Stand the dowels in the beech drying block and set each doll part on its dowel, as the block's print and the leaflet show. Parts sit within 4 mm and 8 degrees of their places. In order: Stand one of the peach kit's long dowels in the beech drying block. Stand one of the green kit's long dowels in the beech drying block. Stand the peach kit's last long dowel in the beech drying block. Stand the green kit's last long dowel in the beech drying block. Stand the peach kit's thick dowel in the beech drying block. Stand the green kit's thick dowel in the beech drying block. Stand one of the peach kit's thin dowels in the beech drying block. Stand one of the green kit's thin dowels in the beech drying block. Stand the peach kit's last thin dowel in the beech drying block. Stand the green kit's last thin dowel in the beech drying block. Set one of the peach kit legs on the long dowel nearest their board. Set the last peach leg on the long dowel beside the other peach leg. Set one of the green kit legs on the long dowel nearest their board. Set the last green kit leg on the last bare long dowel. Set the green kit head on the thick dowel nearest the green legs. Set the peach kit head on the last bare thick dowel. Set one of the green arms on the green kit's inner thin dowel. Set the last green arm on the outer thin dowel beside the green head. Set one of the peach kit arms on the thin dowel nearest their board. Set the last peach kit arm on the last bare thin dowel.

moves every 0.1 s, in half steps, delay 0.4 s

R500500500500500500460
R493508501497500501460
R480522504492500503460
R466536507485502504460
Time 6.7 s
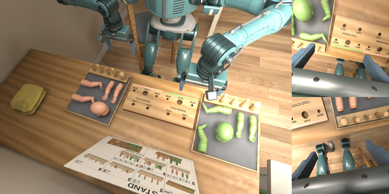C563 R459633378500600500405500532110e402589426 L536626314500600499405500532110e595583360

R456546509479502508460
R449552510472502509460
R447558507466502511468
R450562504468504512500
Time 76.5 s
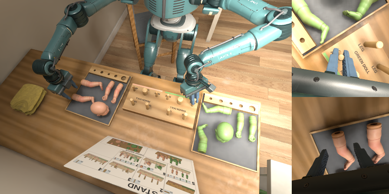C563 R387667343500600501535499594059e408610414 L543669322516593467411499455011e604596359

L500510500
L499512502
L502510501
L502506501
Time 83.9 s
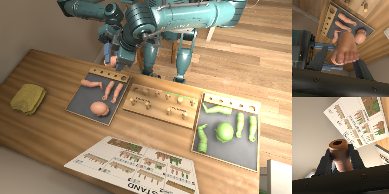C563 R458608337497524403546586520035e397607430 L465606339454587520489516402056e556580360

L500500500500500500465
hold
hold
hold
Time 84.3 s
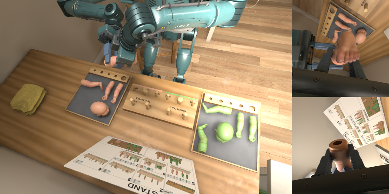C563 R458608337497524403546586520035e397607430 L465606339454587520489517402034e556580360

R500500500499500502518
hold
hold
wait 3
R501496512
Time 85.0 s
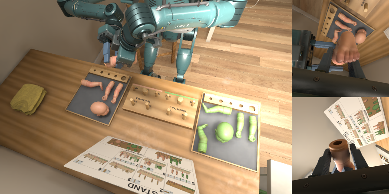C563 R458608337497524403545587520048e397607430 L465606339454587520489516402033e556580360

R500492533501500498500
R496488557503500499500 L500502500498502499500
R493488574504500500500 L501508498495506498500
R480502572515500500500 L502516496491512496500
R459524556528498502500e478480569 L502522495487518494500
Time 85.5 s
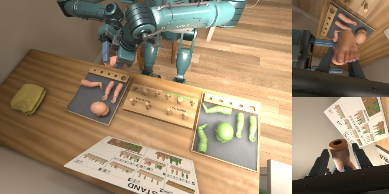C563 R458608338497524403545587520053e397607431 L465606339454587520489517402033e556580360

R445540539536496503500e478484573 L501524492485522493500
R438546529539496502500 L501526492482526492500
R435550521539496502500 L503528493480530491500
R435552517539496502500 L503526493478530490500
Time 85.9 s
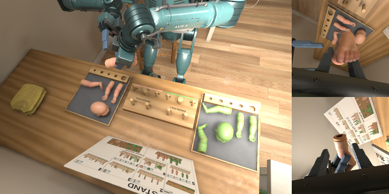C563 R456606352497529404546585525053e393605440 L466608339456588519484513402033e555580360

R434554514539498502500 L501522492478530490500
R432554513539498502500 L501520492478530490500
R433556512539496502500 L504520491478530490500
R432558509539496502500 L503520493478530490500
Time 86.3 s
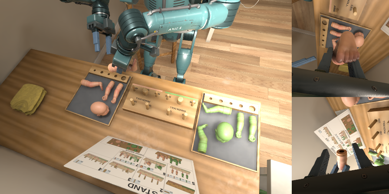C563 R443616359499554416543576548053e389603454 L466613337465593514466502406033e551581361

R433560507539498502500 L501520492480530491500
R433560507539498502500 L501520492480530491500e489492506
R433560507539496502500 L501520492478530490500e495492506
R433562507538496504500e506500468 L501516492478530490500
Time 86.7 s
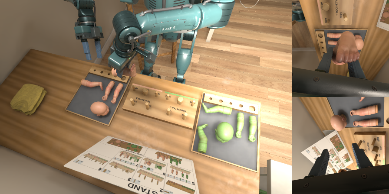C563 R430626362500573432541562567053e389604459 L466617336473596507448491415033e548581362

R434566505538498504500e507500466 L501516492478530490500
R434568505538498504500 L501518492478530490500
R440570506536496503500 L500518491480530491500
R448570507532498501500 L500518491480530491500
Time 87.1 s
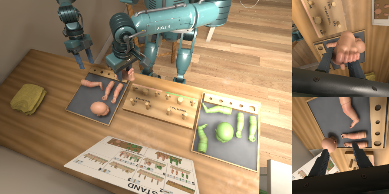C563 R414641364501591459538537585053e389605455 L467623334481598495427483434033e547580363

R464562506525498503500 L501520492478530490500
R479552504514498502500 L500518491478530490500
R490534502505500502500 L500518491480530491500
R497516501 L499520493480530491500e508496497
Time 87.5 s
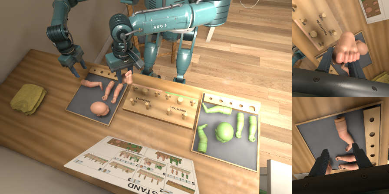C563 R400656365501599487536512593053e391607446 L467626332486597483413479455033e546580363

L501522492478530490500e508494497
R500498500500500500500 L500522491478530490500e507494499
R500500500 L497524492480530491500
L497524492479530493500
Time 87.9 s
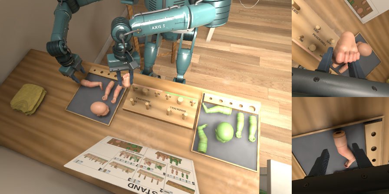C563 R395667366500600500535500594053e392610441 L467631330488595470404481479033e547581363

L499530493479530493500
L498532495480528491500
L498534495482524492500
L497534497485520493500
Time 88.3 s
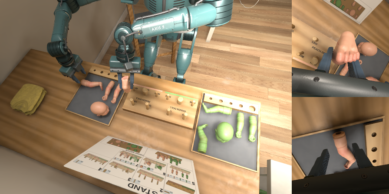C563 R395667366500600500535500594053e393609441 L467635328486590458401487504033e548580362

L499530497491514496500
L500526500
L503520499
hold
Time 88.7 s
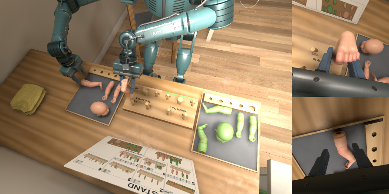C563 R395667366500600500535500594053e393609441 L466642327482583448404495527033e550582361

hold
hold
L500502500498500499500
L500506500
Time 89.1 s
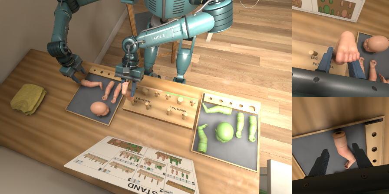C563 R395667366500600500535500594053e393609441 L466648326480582446405498533033e550584360

L499510502498500499500e494496504
L499512502497500501500
L500510500
L500512500
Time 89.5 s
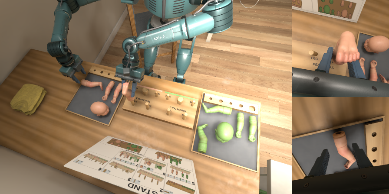C563 R395667366500600500535500594053e393609441 L466649326480581445405499533033e550584360

L500510500
L499510502
L501512503498500499500
L501512503
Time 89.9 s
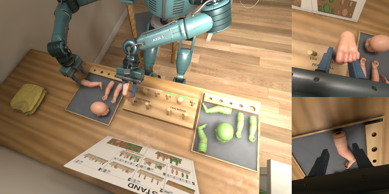C563 R395667366500600500535500594053e393609441 L466651326480581444405499533033e549584361

L501510503497500501500
L501510503
L501512503
L501510503497500501500
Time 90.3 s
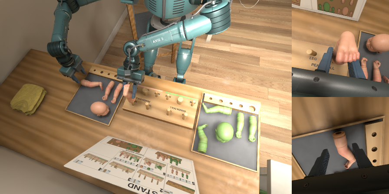C563 R395667366500600500535500594053e393609441 L466654327480580444405499532033e548585360

L501510503
L501510503
L500512500
L500512500
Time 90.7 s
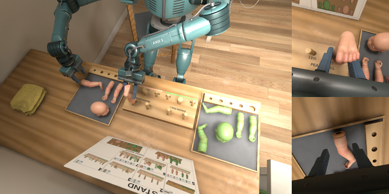C563 R395667366500600500535500594053e393609441 L466656327480579443405499532033e548587360

L499510497
L499510497
L500510496503500499500
L500510496
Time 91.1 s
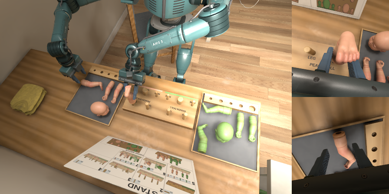C563 R395667366500600500535500594053e393609441 L466658327479579442405499533033e548588360

L499506497503500499500
hold
hold
L500498500500500500521
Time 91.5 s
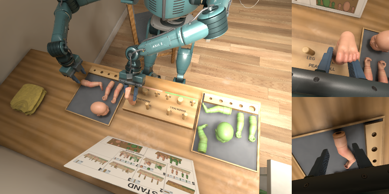C563 R395667366500600500535500594053e393609441 L466661327480580443405499532033e547589360

hold
hold
hold
hold
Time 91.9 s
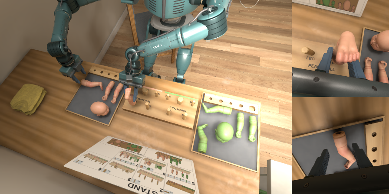C563 R395667366500600500535500594053e393609441 L466661327480580444405499532033e547590360

hold
R500516500500500500506 L503488508
R500532500 L507474519e506474505
R500546500 L509460528
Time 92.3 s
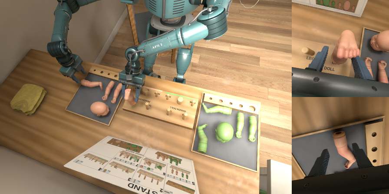C563 R395667366500600500535500594053e393609441 L466661327480580444405499532054e547590360

R500554500 L509452533
R500552500 L509458528
R500544500 L508470521
R500534500 L503482512
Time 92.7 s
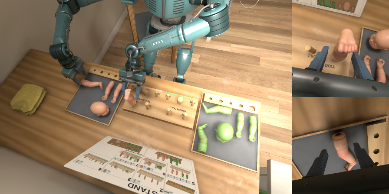C563 R395672366500600500535500594059e393610441 L467657329480580443405499532054e548587360

R500524500
hold
R500502500
hold
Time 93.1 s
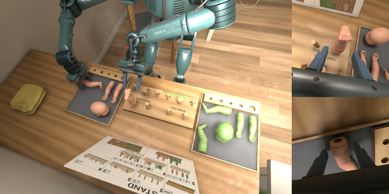C563 R395682366500600500535500594059e393615440 L469649335480580443405499533054e551581361

hold
R500500500500500500460
R500500500500500500460
R500500500500500500460
R500500500500500500460
R500500500500500500460
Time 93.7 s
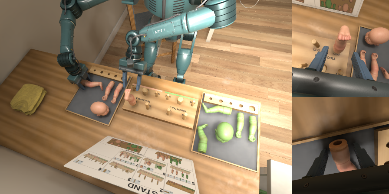C563 R395684366500600500535500594059e393616439 L469649335480580443405499533054e551581361

hold
hold
hold
R500482500 L503482499505496502503
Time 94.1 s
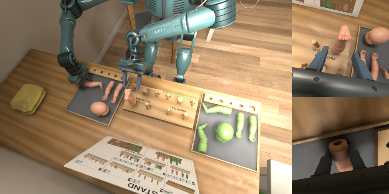C563 R395684366500600500535500594037e393616439 L469649335480580443405499533054e551581361

R502462501 L505462498512490503500
R509444495493502501500 L507452499516484503500e509482504
R518434490486504502500 L507452499520480505500e506482505
R533430486476504505500 L507452499524476506500
R546432481471506507500 L507456499525476507500
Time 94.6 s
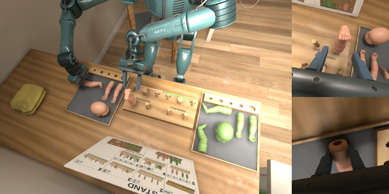C563 R395683366500600500535500594035e393615440 L469648335480581445405498531054e552580361

R552436477466506507500 L506458501527474508500
R553442476466506507500 L506462501525474507500
R555448476466506507500 L505468502525476507500
R557448475464506506500 L505470502525476507500
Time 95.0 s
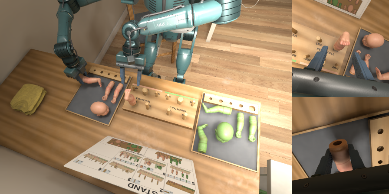C563 R399670364497599489537511592035e391611444 L471637335484588455402491517057e553577362

R557450475465506504500 L504472500525474507500
R557452475467506505500 L504472502526474505500
R559450476466506507500e504492486 L504472502528476506500
R562450475464508508500e506488476 L504474502525476507500
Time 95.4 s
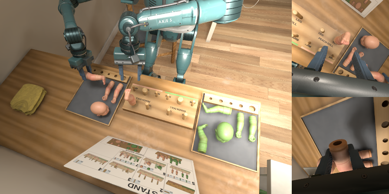C563 R410657359490593465540536584035e390608448 L472629335486594470401484495057e554577362

R564450476464508506500e510492467 L504476502525474507500
R564450476466506507500 L504476502525474507500e497500501
R565448477466506507500 L504478502525474507500e500498500
R568446476466506507500 L504476502525474507500
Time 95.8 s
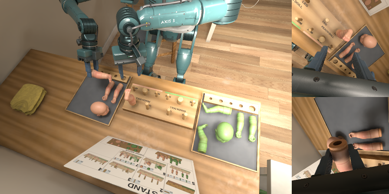C563 R423646354484580443541558570035e391607447 L473622335486598487405483474057e553578362

R572444476466506507500 L502478501527476508500
R573442474466506507500 L502480501525476507500
R568444476469506506500 L502482501525476507500
R561448481475506506500 L502480501525474507500
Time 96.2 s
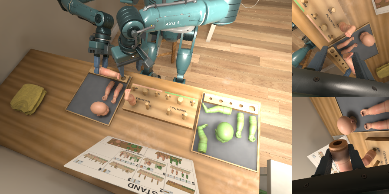C563 R437635348476562425541576550035e393605439 L474617336481598503413485453057e553578362

R548458486482504505500 L502480501525474507500
R535470490488502501500 L502482501527476508500
R518484495 L503484499527476508500
R505496498497500501500 L501484498525474507500
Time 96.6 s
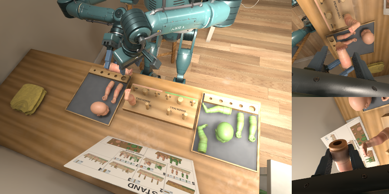C563 R452622343470540413539588528035e401605423 L474613336474595518424492435057e552580361

L501482498525474507500
L501484498525476507500
R500500500 L503490499524478506500
L503492497522480505500
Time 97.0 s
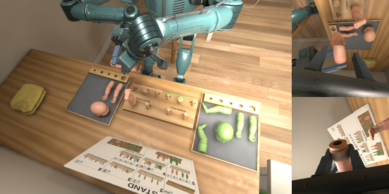C563 R460615341468532411537591519035e408603416 L475609336464588531438502421057e554582360

L502494496515486505500
L501496498512490503500
L502498501506494501500
L500500500502498501500e506494501
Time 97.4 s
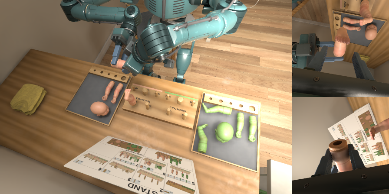C563 R460615341467531411537591518035e408603415 L475606336454580539453515413057e558585358

hold
hold
L494508504
L487518509
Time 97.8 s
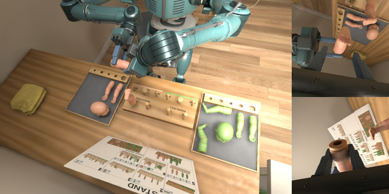C563 R460615341467531411537591518035e408603415 L476605335449575542460522411057e560586357

L479526517
L477530518
L479530517
L483528514
